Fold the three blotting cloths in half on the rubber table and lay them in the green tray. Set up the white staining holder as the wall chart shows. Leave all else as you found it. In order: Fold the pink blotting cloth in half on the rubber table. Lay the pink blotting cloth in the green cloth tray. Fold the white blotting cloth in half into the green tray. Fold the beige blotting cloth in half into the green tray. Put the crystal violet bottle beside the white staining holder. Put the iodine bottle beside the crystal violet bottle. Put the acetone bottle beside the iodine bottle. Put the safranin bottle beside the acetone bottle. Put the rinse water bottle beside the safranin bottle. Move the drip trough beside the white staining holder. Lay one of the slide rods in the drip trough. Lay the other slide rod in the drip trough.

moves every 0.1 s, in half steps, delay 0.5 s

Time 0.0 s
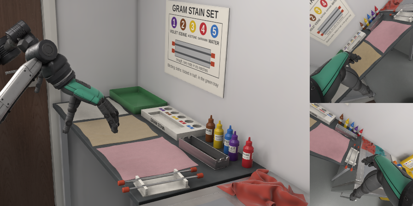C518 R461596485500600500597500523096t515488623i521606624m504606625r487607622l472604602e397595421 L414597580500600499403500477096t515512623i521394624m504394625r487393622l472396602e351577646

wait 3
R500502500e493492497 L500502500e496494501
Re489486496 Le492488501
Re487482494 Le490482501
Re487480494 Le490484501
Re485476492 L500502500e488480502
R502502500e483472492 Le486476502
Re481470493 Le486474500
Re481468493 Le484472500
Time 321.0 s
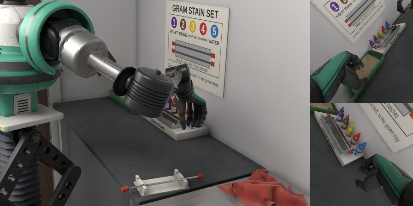C518 R529625568498600496553504585026t515526624i521567625m504567625r487568621l472569610e497564467 L446603674525597500403525498034t515477624i521428625m504428625r487428622l473426609e345595635

R497500438498478500500
R495500440498478500500
R493502440498478500500
R493502440498478500500
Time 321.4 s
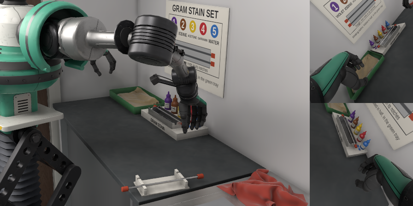C518 R528624555498600495535506594026t515526624i521567625m504567625r487568621l472569610e498528467 L446603674525597500403525498034t515477624i521428625m504428625r487428622l473426609e345595635

R494500442498478500500
R494500442498478500500
R491502441498476500500t500501500r500499500
R482508432500472502500i500499500m500499500
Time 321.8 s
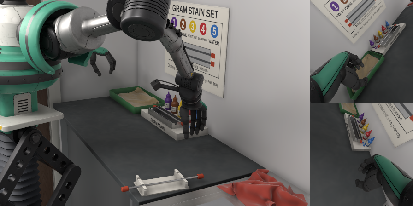C518 R527624543499600494520506598026t515526624i521567625m504567625r487568621l472569610e493522462 L446603674525597500403525498034t515477624i521428625m504428625r487428622l473426609e345595635

R471512425502470502500r500499500l500499500
R464514422504468501500t501504499i500498500
R462514423504468499500t500501500m500499500r500499500
R462514423504468499500t500503500e469494482
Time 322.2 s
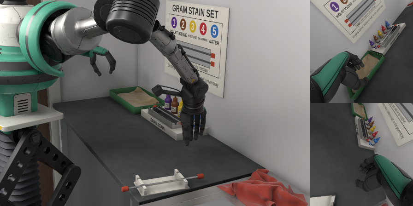C518 R526624532500600493507507600026t515526624i521567625m504567625r487568621l472569610e488523457 L446603674525597500403525498034t515477624i521428625m504428625r487428622l473426609e345595635

R463516425504470501500t501507498i500497499m500498499e476494487
R467518440504476501500t500499500i499500500m500499500
R470522458502484502500i500501500
R469522466500490502500e486510490
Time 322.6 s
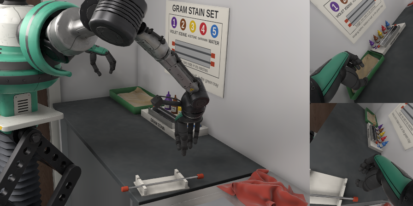C518 R519626515501600496483504598023t515529624i521566625m504567625r487567621l472569610e479523450 L446603674525597500403525498034t515477624i521428625m504428625r487428622l473426609e345595635

R469522470501492504500e484514486
R481514481
R493504493500498500500
hold
